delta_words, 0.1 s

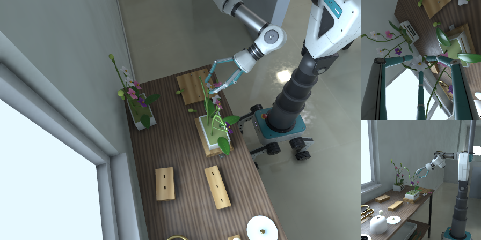R 47 809 575, -73 65 -20, 53 36 -77, 48, tips 0 -33 199, 22 12 199, -29 17 199. Base. Camera 1079, -9 88 47, 99 10 0

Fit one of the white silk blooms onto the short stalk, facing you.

R down 1 close 15t500502500i498499499m503498499 B500500500
